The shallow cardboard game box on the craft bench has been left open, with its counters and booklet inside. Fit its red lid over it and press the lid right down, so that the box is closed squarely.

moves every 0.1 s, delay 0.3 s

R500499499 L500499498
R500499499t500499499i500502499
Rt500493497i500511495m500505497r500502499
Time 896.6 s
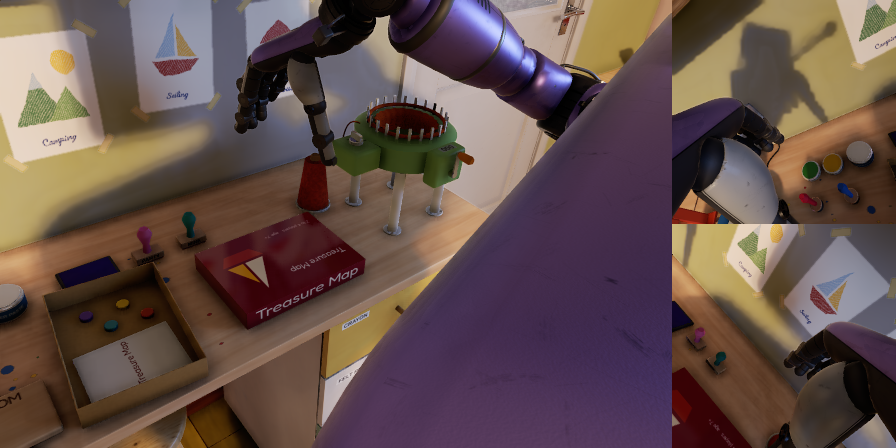C535 R483615480500600500419500559168t526482716i537682718m507683719r478684713l451681680e620594478 L369606376500600500581500441168t526519716i537318718m507317719r478316713l451319680e382581244

Rt500484493i500517490m500512492r500509494l500506496
Rt502483491i500516488m500518488r500518488l500514491
Rt499485490i500514488m500510490r501513490l500520485
Rt498489492m500512491r500514490l500515489
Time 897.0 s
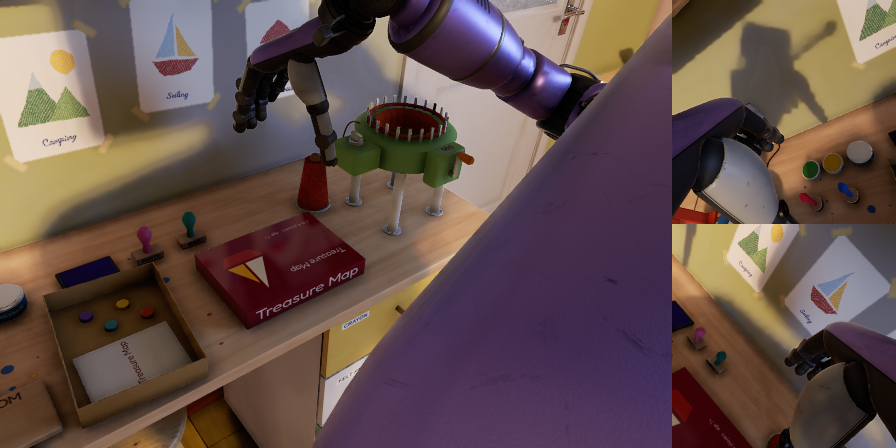C535 R483615479500600500419500559168t526477714i537689715m507686717r478685712l451681680e620595478 L369606376500600500581500441168t526519716i537318718m507317719r478316713l451319680e382581244

Rt496494495r500509493
Rt500497498l499506495
Rt501500500i500499501m500500501r500500501l500501499
R498501497500501500500t502502500m500499500r500496504l500499501
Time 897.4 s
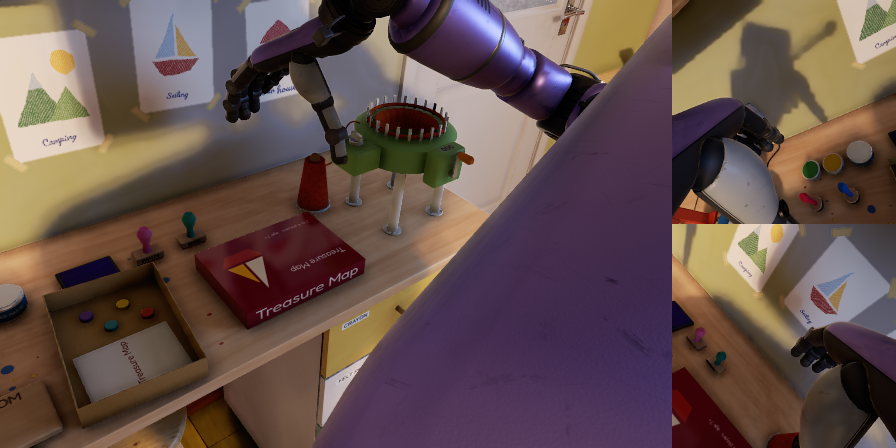C535 R483615479500600500419500559168t526458703i537706702m507704704r478704698l451699667e620594478 L369606376500600500581500441168t526519716i537318718m507317719r478316713l451319680e382581244

R494504493500503500500t501509503i500495502m500497501 L501499499
R486512486500505500500t500502501i500498501m500499501
R477520479500508500500t500507503i500496502m500497501
R472528474500510500500t500498499i500500501m500499502
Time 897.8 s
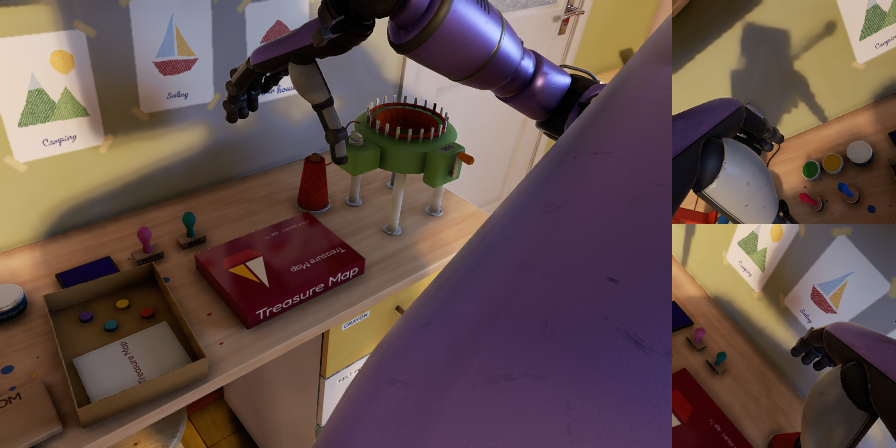C535 R483616479500600500420500560168t526459702i537705702m507706703r478705699l451700666e620595478 L369606376500600500581500441168t526519716i537318718m507317719r478316713l451319680e382581244

R472534470500510499500t500503501i500499501m500499501
R476539469500509499500t500497499i500503499m500502500
R481542470499507499500t500498499i500500501m500500501
R487544472498505499500m500499501
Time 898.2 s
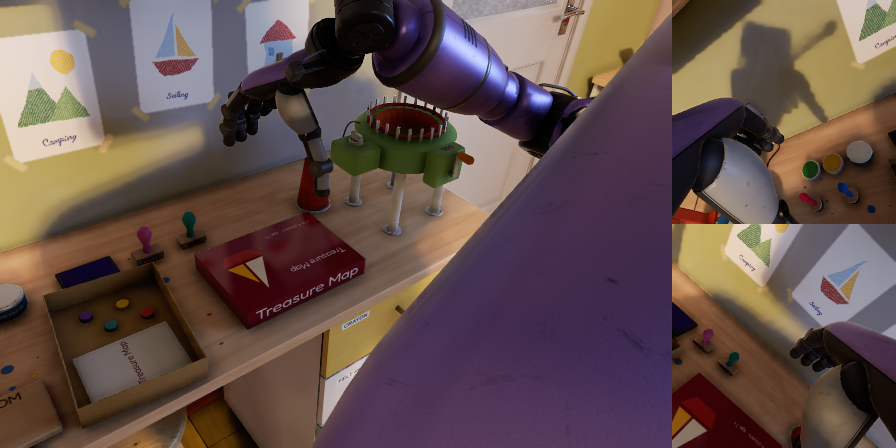C535 R479625466499600500429499570168t526463704i537702704m507704705r478704699l451700666e613602475 L369606376500600500581500441168t526519716i537318718m507317719r478316713l451319680e382581244

R492543475498503499500i500499501
R497534481499502500500
R500522487e500508493
R501511493
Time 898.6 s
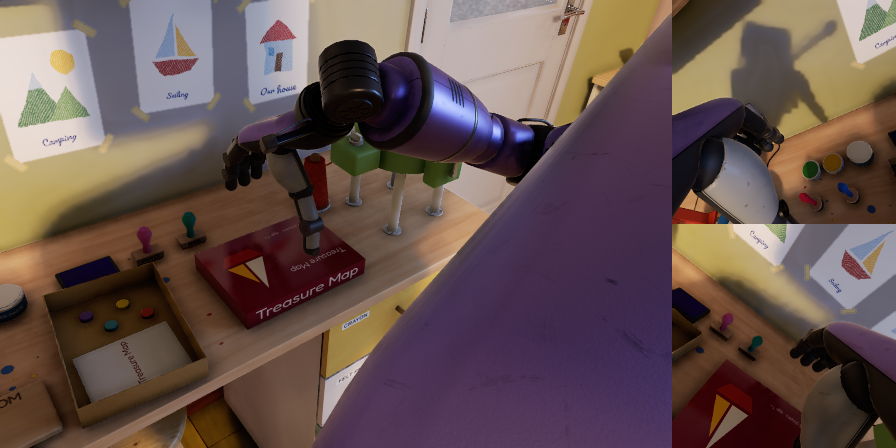C535 R479643452499600501438499578168t526462703i537702705m507703706r478704700l451700666e606614469 L369606376500600500581500441168t526519716i537318718m507317719r478316713l451319680e382581244

hold
hold
R501498499499500500500
Ri500498501m500499501r500499501l500497503
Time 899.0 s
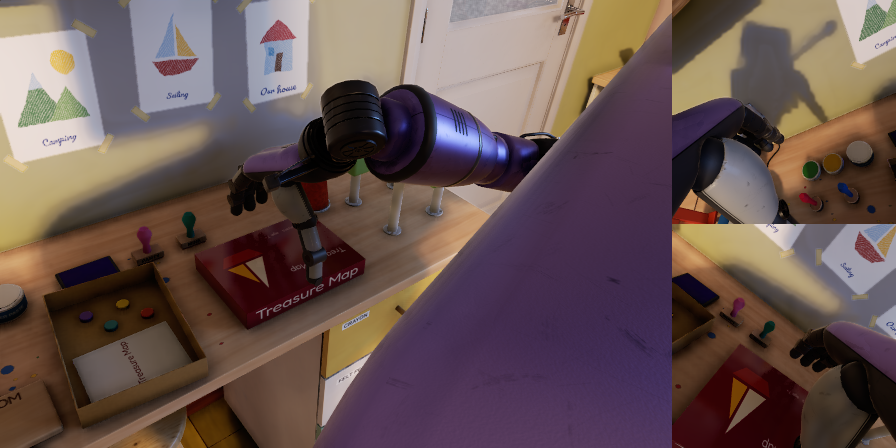C535 R481652448499600501439499579168t526462703i537702705m507703706r478704700l451700666e610619466 L369606376500600500581500441168t526519716i537318718m507317719r478316713l451319680e382581244

R500502499t500505503i500494504m500495504r500495504l500492506
R500508499r500494504
R500516499t500504503i500495504m500495504r500494504l500496503
R500523499i500496504m500495504r500495504l500498502
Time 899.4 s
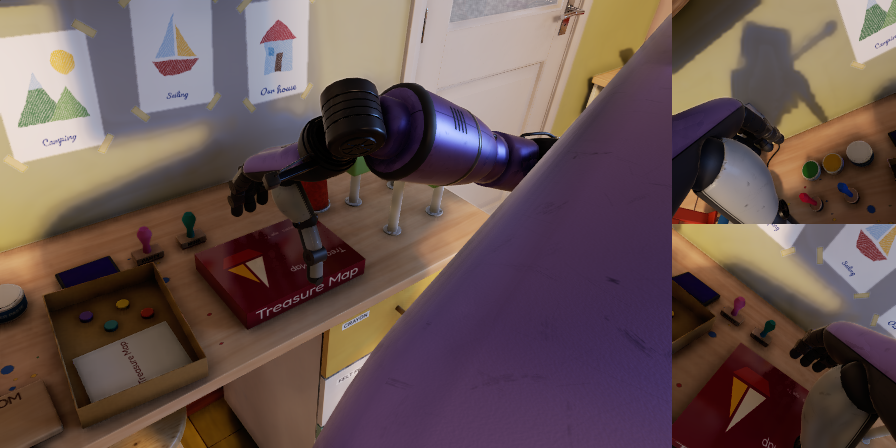C535 R481652448500600500439500579168t526462703i537701706m507702706r478703700l451698668e610619466 L369606376500600500581500441168t526519716i537318718m507317719r478316713l451319680e382581244

R500523499t500501501i500496503m500495503r500496503l500498502
R500517499t501503502i500494504m500494504r500495503l500495503
R501509498t501504503i500493504m500495504r500495503l500494504
R501503498t500504503i500494504m500495503r500495503l500495503
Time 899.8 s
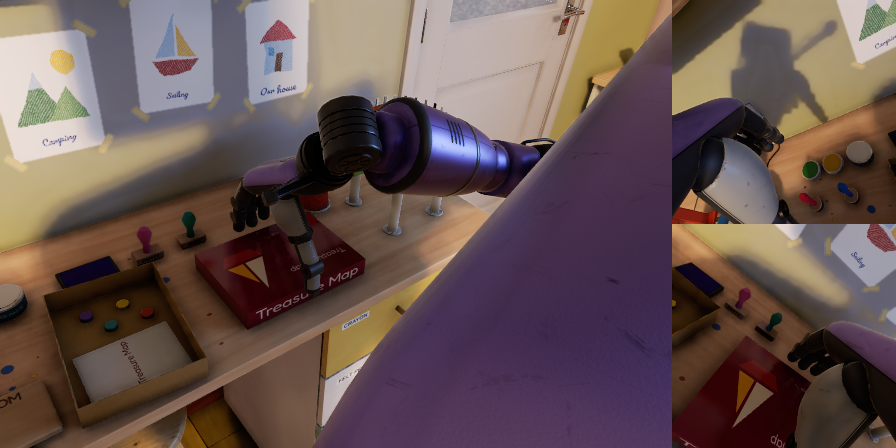C535 R481660448501600500439501579168t526467707i537695711m507695712r478696706l451692673e612621464 L369606376500600500581500441168t526519716i537318718m507317719r478316713l451319680e382581244

Rt500505503i500498500m500494503r500496503l500495503
Rt500501500m500494503r500495503l500495503
R500500499t500500499i500500499m500495502r500495503l500496503
Rt500502501i500499501m500500499r500495502
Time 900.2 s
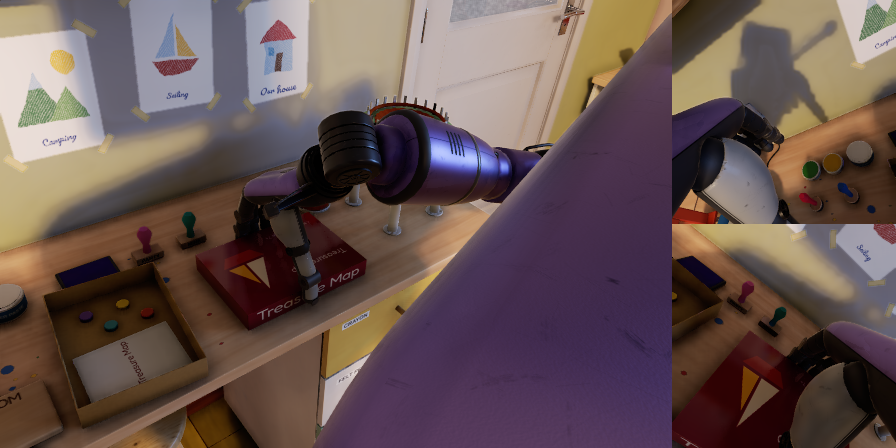C535 R481664448500600500439500579168t526470710i537689716m507689717r478689710l451685677e614622463 L369606376500600500581500441168t526519716i537318718m507317719r478316713l451319680e382581244

Rt500507503i500497502m500500499
Rt500511504i500495502r500499500
Rm500498501
Rt499507502i500494502m500497501r500497501
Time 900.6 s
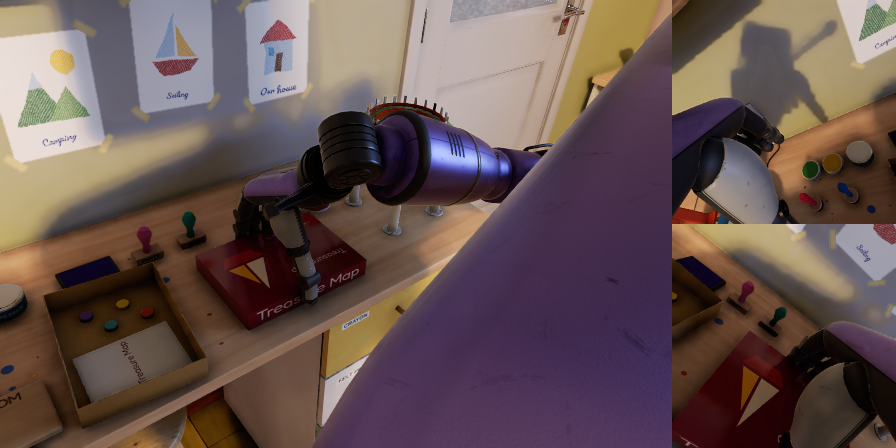C535 R481664448500600500439500579168t527471710i537688715m507686718r478684713l451680680e614623463 L369606376500600500581500441168t526519716i537318718m507317719r478316713l451319680e382581244

Rm500496501
Rt498505501
Ri500493502r500496501
R500496500
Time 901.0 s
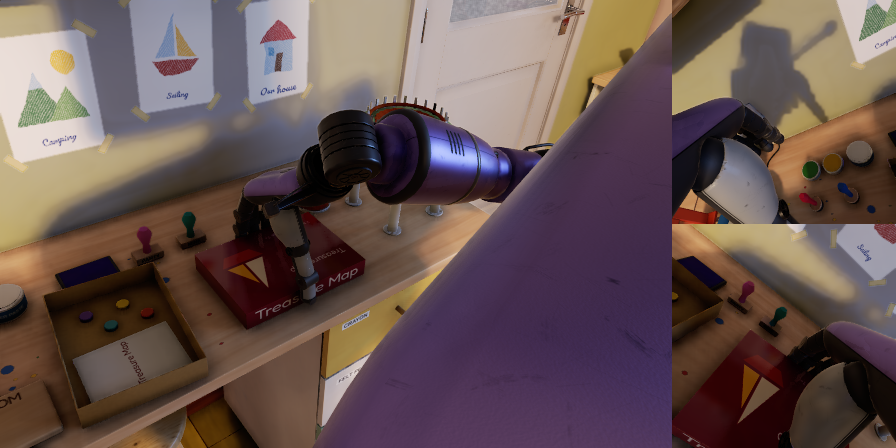C535 R481664448500600500439500579168t527475712i537689715m507687718r478686712l451680680e614622463 L369606376500600500581500441168t526519716i537318718m507317719r478316713l451319680e382581244

R500490500
R500478499
R501466499e488491516
R498458499500498500500e486487520
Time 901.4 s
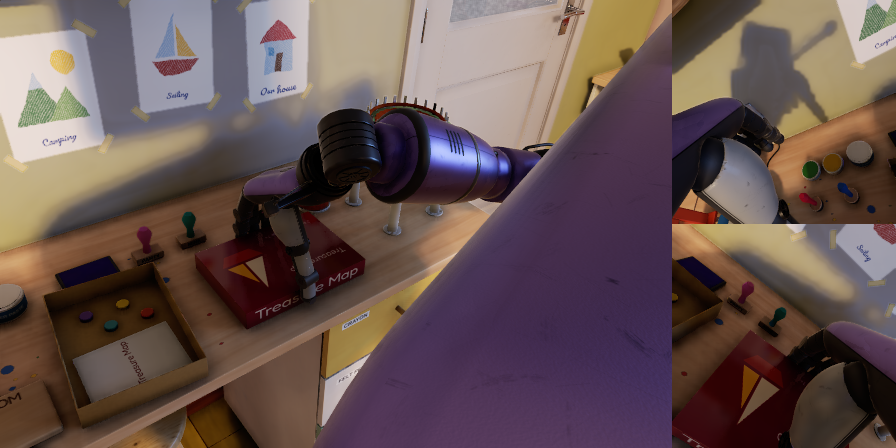C535 R481663448500600500439500579168t527475712i537688715m507687718r478686712l451680680e614622463 L369606376500600500581500441168t526519716i537318718m507317719r478316713l451319680e382581244

R495454500500495500500e484486521
R489463500499490500500e486488518
R483478500499485500500e491491512
R479492501500482501500t498505500e496495506
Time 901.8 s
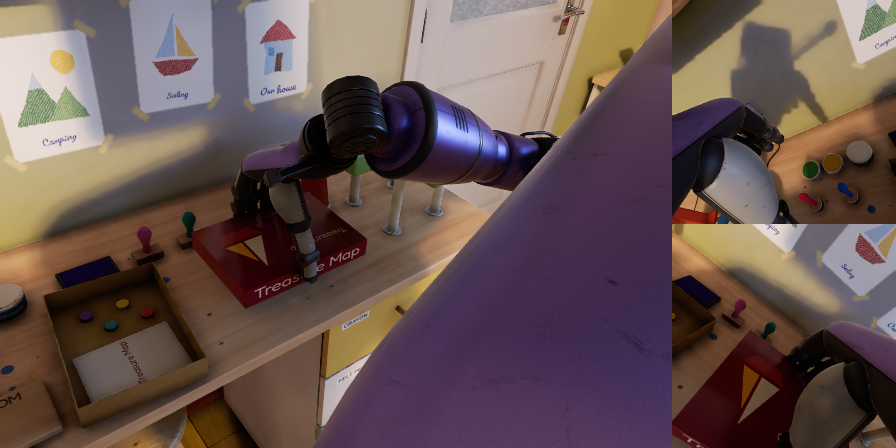C535 R481649447499600500437499578168t527475712i537688715m507687718r478686712l451680680e610619466 L369606376500600500581500441168t526519716i537318718m507317719r478316713l451319680e382581244

R479497501501482502500e499497503
R479498500500482503500
R479497500501482503500
R479497500501482503500
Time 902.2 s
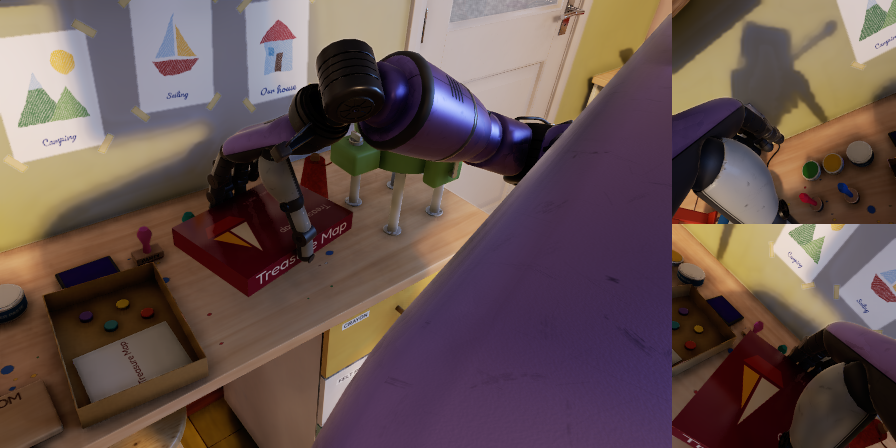C535 R474641444500600500421501561168t526475712i537688715m507686718r478686712l451680680e605614469 L369606376500600500581500441168t526519716i537318718m507317719r478316713l451319680e382581244

R479498500501482504500
R478499500501482504500
R479498501501483504500
R479498500501483504500
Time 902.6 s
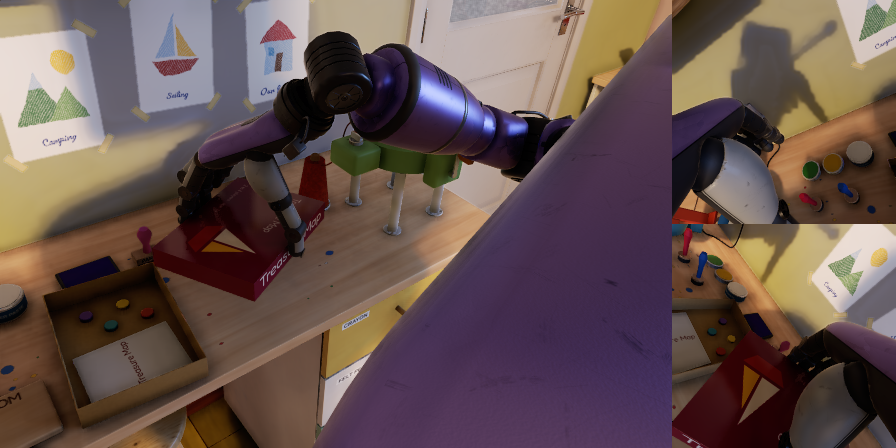C535 R466640439500600499407501537168t526475711i537688715m507686718r478685712l451680680e604612471 L369606376500600500581500441168t526519716i537318718m507317719r478316713l451319680e382581244

R479497500501483504500
R479498500501483504500
R478498501500483504500
R478498501500483504500
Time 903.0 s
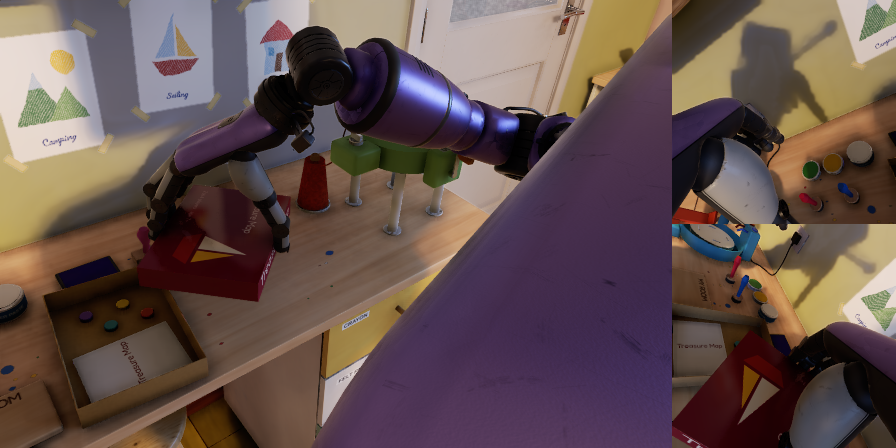C535 R458640435499600497400500509168t526475711i537688715m507686718r478685712l451680680e601610471 L369606376500600500581500441168t526519716i537318718m507317719r478316713l451319680e382581244

R478498501501483503500
R479498501501483503500
R478498500501483503500
R478497502501484504500t498504501m501496500r501496501
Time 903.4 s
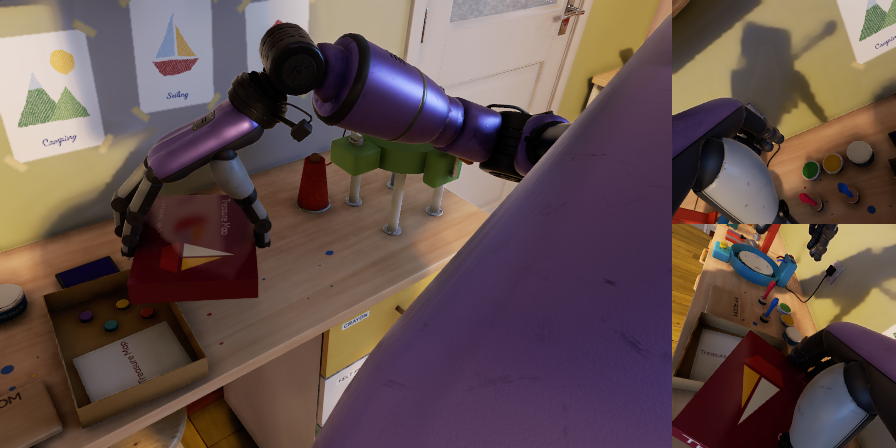C535 R449640430499600494402498481168t526475711i537688715m507686718r478685712l451680680e594610471 L369606376500600500581500441168t526519716i537318718m507317719r478316713l451319680e382581244

R479497503501485503500
R482496504501488503500
R501500502500502500500
L499500500
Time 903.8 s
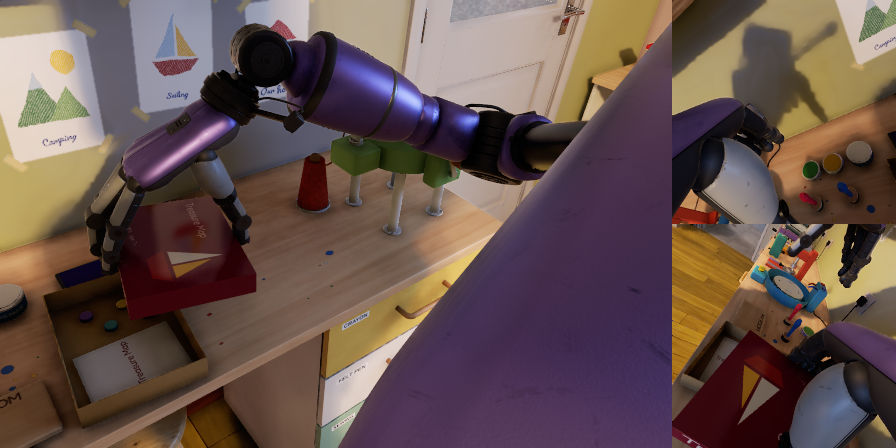C535 R442641425499600493411495455168t526475711i537688715m507686718r479685713l451680680e583610470 L369605375500600500581500441168t526519716i537318718m507317719r478316713l451319680e382581244

hold
hold
hold
R502501499500500500500
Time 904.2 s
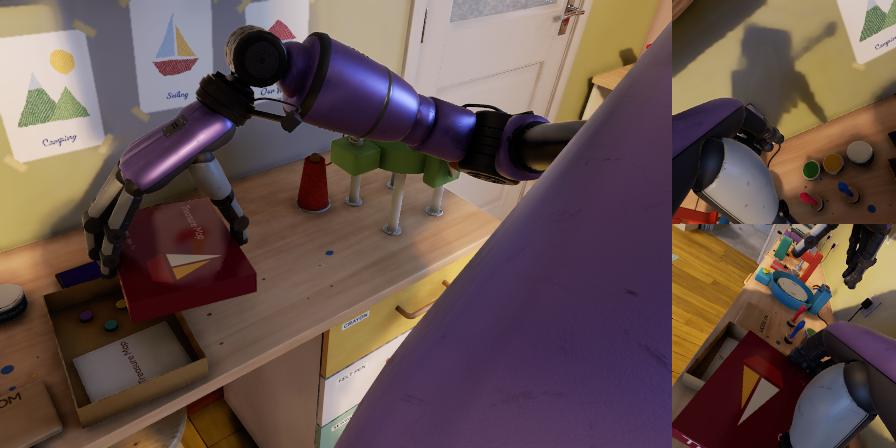C535 R442641425499600492411496455168t526474711i537687715m507686717r479685713l451680680e582610469 L369605375500600500581500441168t526519716i537318718m507317719r478316713l451319680e382581244

R503501496
R504500495
R504498495
hold
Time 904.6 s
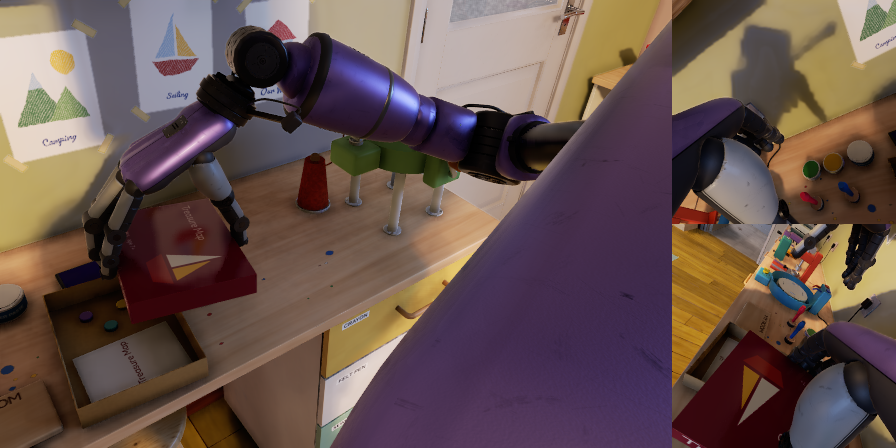C535 R443641424500600492411496455168t526474711i537687715m507686717r479685713l451680680e583610469 L369606375500600500581500441168t526519716i537318718m507317719r478316713l451319680e382581244

L501500501
hold
hold
R500500500
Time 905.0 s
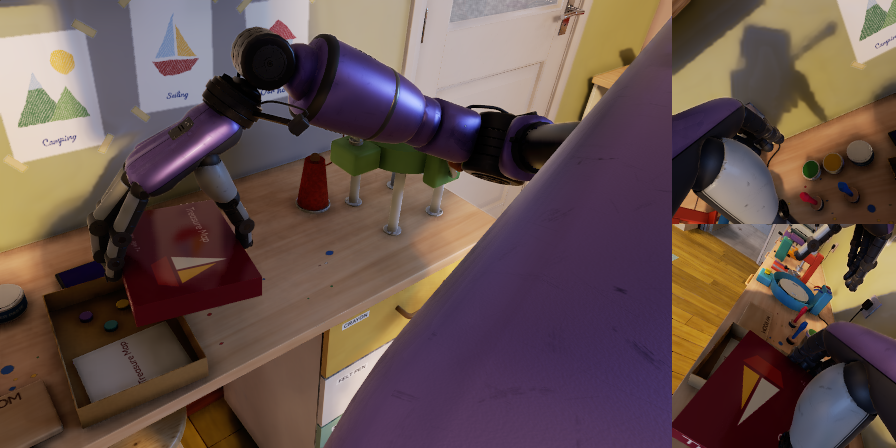C535 R445641423499600493411496455168t526474711i537687715m507686717r479685713l451680680e585610470 L369606375500600500581500441168t526519716i537318718m507317719r478316713l451319680e382581244

Rt500505502m500497501r500496501e499491506
Re504480510
Re505475511
Rt499507502i500496502m500498500r499498500e504476510
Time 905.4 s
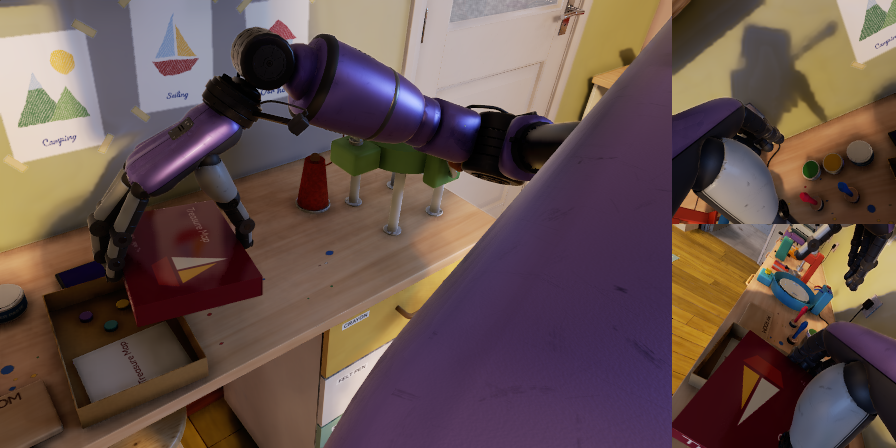C535 R445642423499600492411496455168t526474711i537687715m507686718r479685713l451680680e585610470 L369606375500600500581500441168t526519716i537318718m507317719r478316713l451319680e382581244

Re504478509
Re504478508
Re504479507
Re503480507
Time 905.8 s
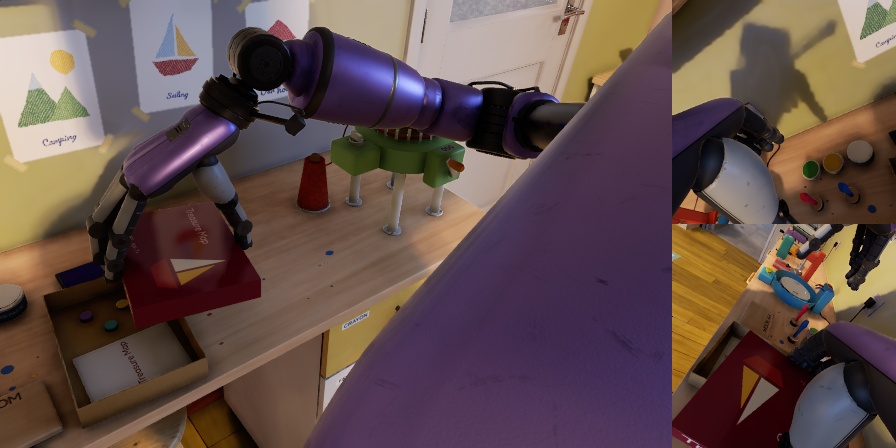C535 R445642424500600493411497455168t527475712i537689715m507687718r478686712l451680681e586600475 L368606376500600500581500441168t526519716i537318718m507317719r478316713l451319680e382581244

Re501478508
Re500479507
Re499480507
R501498499t498505501i499493502m500496501r501497501e499482506
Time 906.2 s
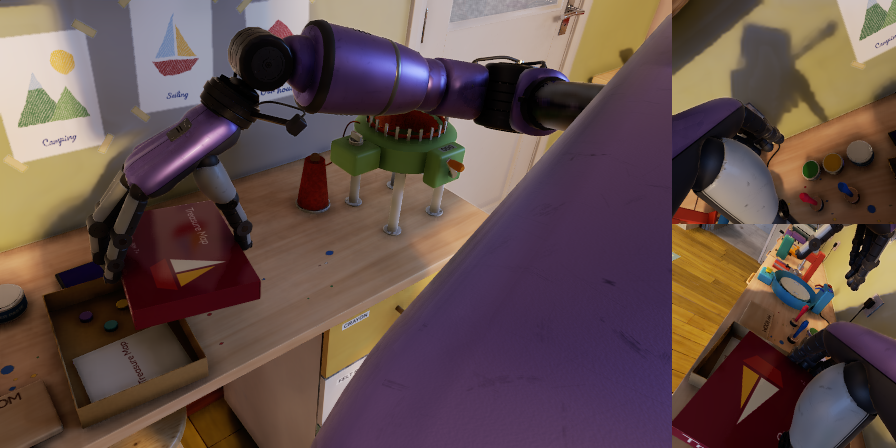C535 R445642424500600493411497455168t527475713i537690715m507687717r478686712l451680681e588589480 L369606376500600500581500441168t526519716i537318718m507317719r478316713l451319680e382581244

Re498481506
Re497480506
Re494480507
Re495482506
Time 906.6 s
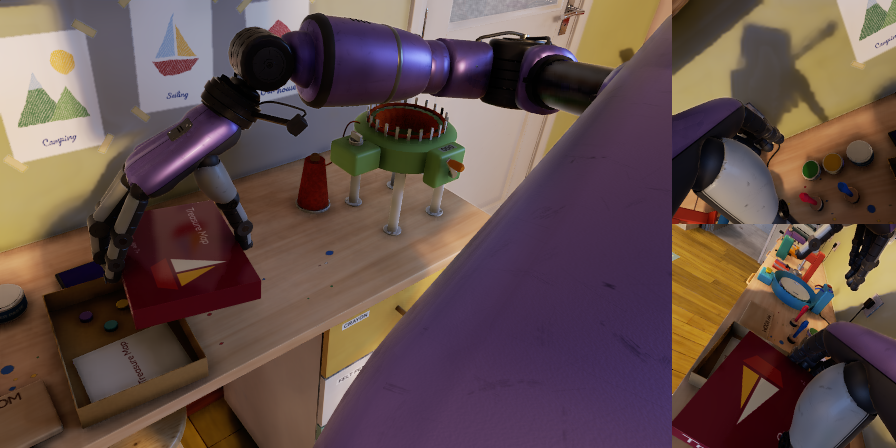C535 R445642424500600493411496455168t527475713i537689715m507687718r478686712l451680681e589579483 L369606376500600500581500441168t526519716i537318718m507317719r478316713l451319680e382581244

Re494488505
hold
hold
hold
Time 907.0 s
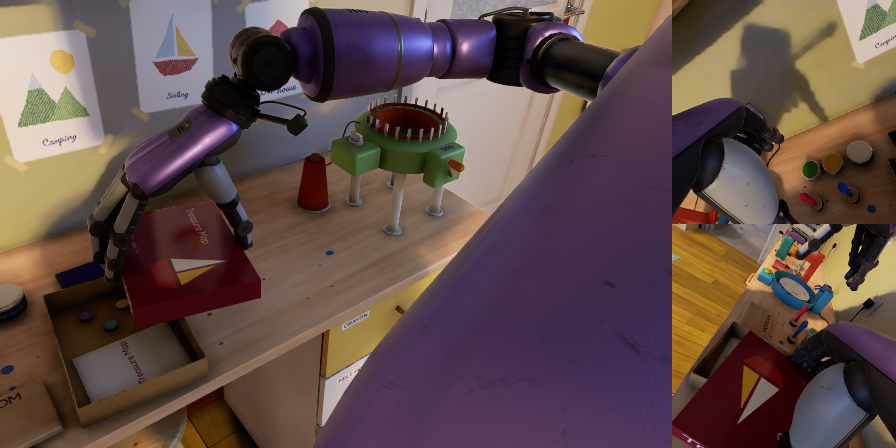C535 R445642424500600493411496455168t527475713i536689715m507687718r479686712l451680681e589569485 L369606376500600500581500441168t526519716i537318718m507317719r478316713l451319680e382581244

R495500497
R489500495500499500500
R478500492500497500500
R469500489501496501500
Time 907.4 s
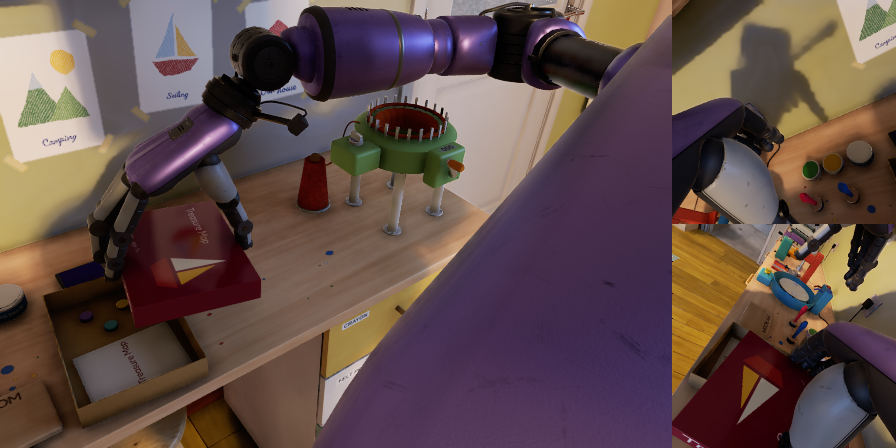C535 R445642424499600492411496455168t527475713i536689715m507687718r479686712l451680681e589567485 L369606376500600500581500441168t526519716i537318718m507317719r478316713l451319680e382581244

R463501487501496501500e461508513
R462501486501496501500e460508512
R464503486501496502500t497505500i500494502m501496500r500496501e461509510
R469508487501497502500
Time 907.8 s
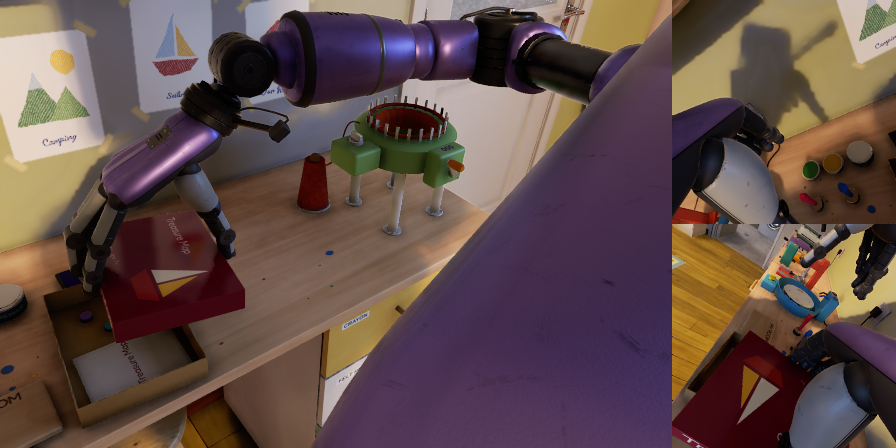C535 R437642415500600492413496451168t527475713i536689715m507687718r479686712l451680681e581569484 L369606376500600500581500441168t526519716i537318718m507317719r478316713l451319680e382581244

R479514490
R489517492501500502500
R496514495
R498508496
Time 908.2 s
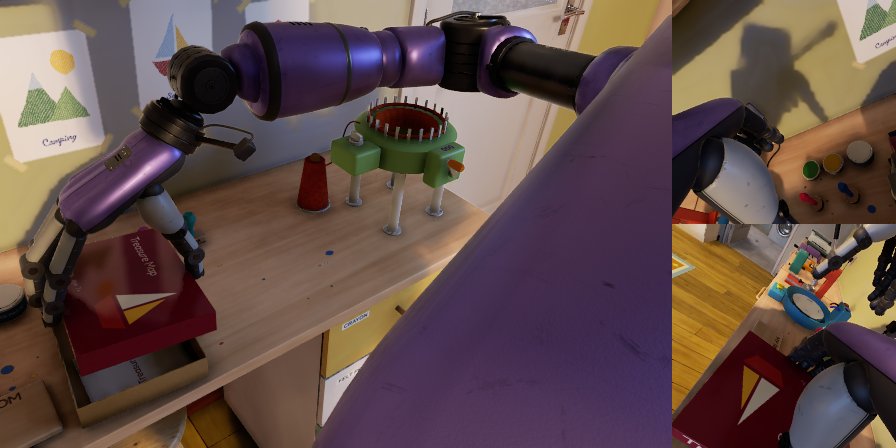C535 R428645403500600491416496446168t526475712i537688715m507686717r478686712l451680681e566570480 L369606376500600500581500441168t526519716i537318718m507317719r478316713l451319680e382581244

R498503496501500502500
R497502494
R496500494t500505502
R496500495
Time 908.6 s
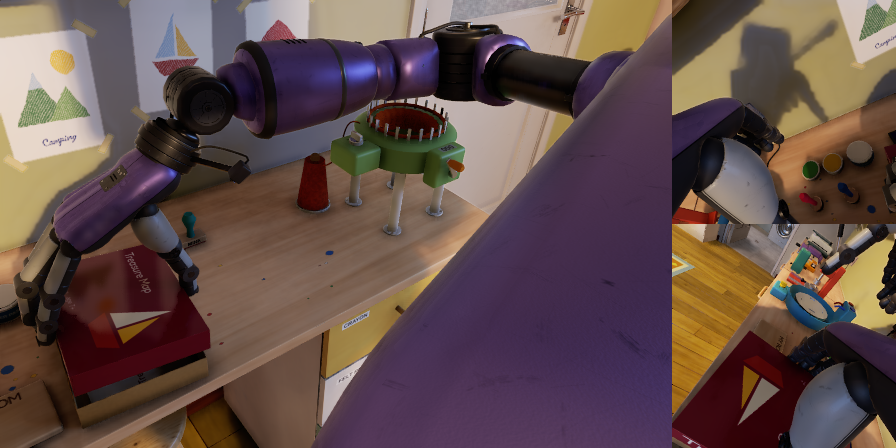C535 R426651401499600491416494446168t525475712i537688715m507686717r478686712l451680681e564574478 L369606376500600500581500441168t526519716i537318718m507317719r478316713l451319680e382581244

R498502497
R500505498
R500508498
R500510498501500499500
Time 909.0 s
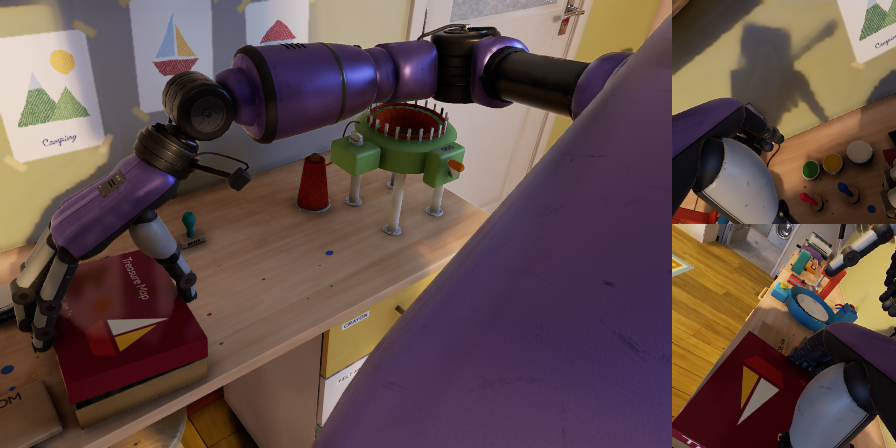C535 R426651398498600491416494446168t526474712i537688715m507686717r478686712l451680681e563575478 L369606376500600500581500441168t526519716i537318718m507317719r478316713l451319680e382581244

R499510498502500497500
R498509498503500496500e484500503
R499508498504500496500e484499503
R499506497503500497500e484499503
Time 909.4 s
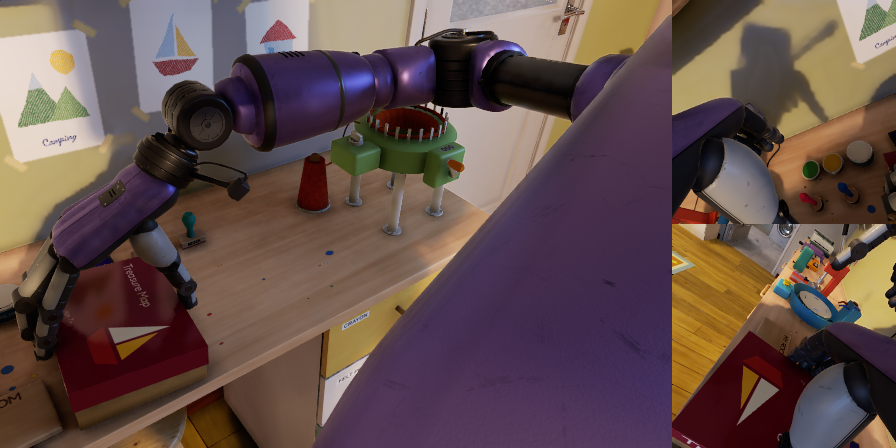C535 R426656398499600493416495446168t526474712i537688715m507686717r478686712l451680681e563576477 L369606376500600500581500441168t526519716i537318718m507317719r478316713l451319680e382581244

R500503497e487501502
R500500499501500500500e493505500
hold
hold
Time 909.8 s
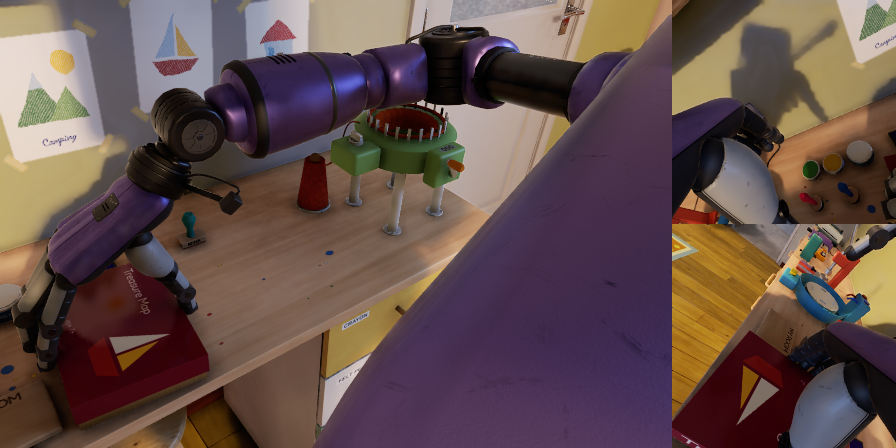C535 R426659398502600499416501446168t527474712i537689715m507687717r478686712l451680681e558574476 L369606376500600500581500441168t526519716i537318718m507317719r478316713l451319680e382581244

hold
hold
R501498498t497505501
R501498497
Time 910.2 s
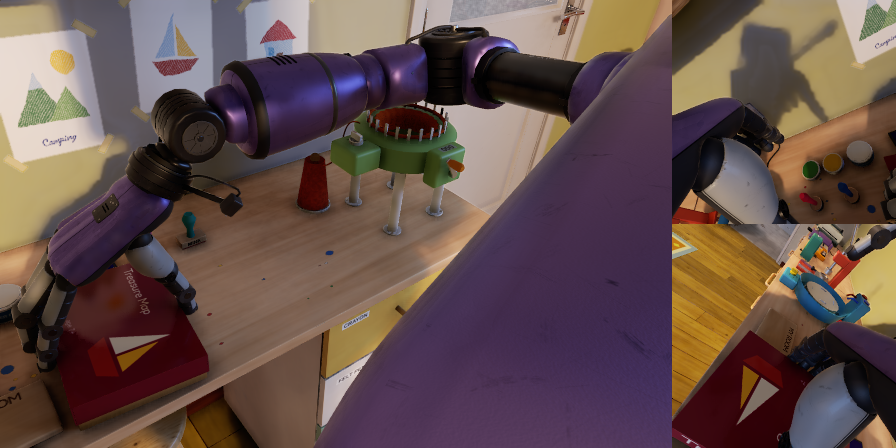C535 R426659398501600499416500446168t527474712i537689715m507687717r478686712l451680681e558575476 L369606376500600500581500441168t526519716i537318718m507317719r478316713l451319680e382581244

hold
hold
hold
R500502499500500499500
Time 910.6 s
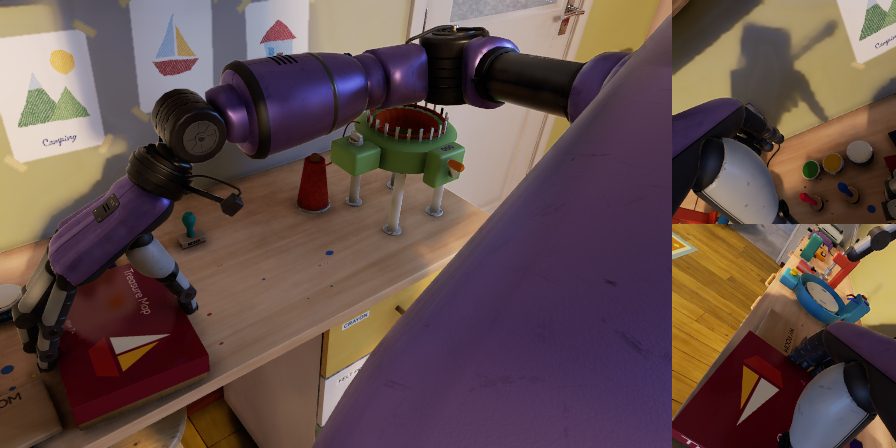C535 R426659397501600499416500446168t526474712i537689715m507687717r478686712l451680681e559575476 L369606376500600500581500441168t526519716i537318718m507317719r478316713l451319680e382581244

R500504499500500498500
R500507499
R500507499
R501506498
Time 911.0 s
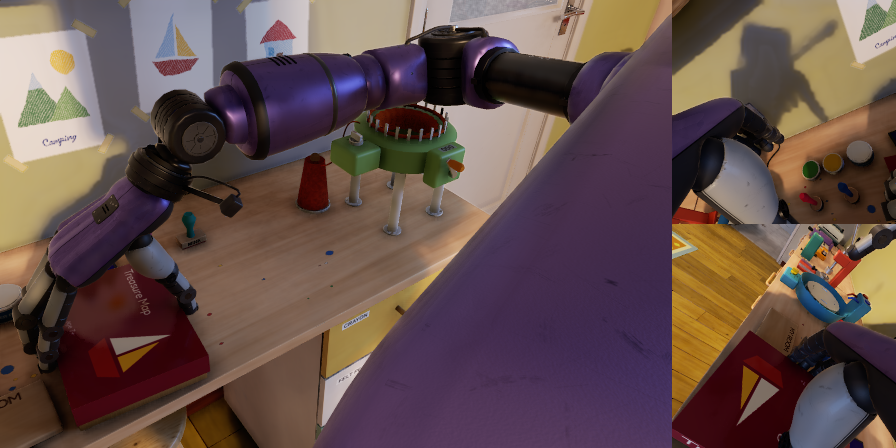C535 R426660397502600499416501446168t526474712i537689715m507687717r478686712l451680681e558575476 L369606376500600500581500441168t526519716i537318718m507317719r478316713l451319680e382581244

R501507498
R501509498
R501509498
hold
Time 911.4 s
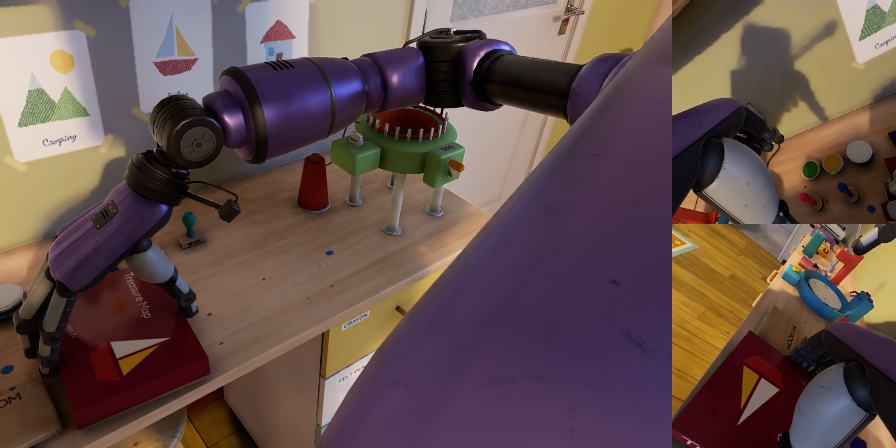C535 R426662398502600500416501446168t526474712i537689715m507686717r478686712l451680681e557576475 L369606376500600500581500441168t526519716i537318718m507317719r478316713l451319680e382581244

Rt500509502i500495502m500498501r500498500
hold
hold
R501503498499500499500t500504501i500497501m500498500r500499501
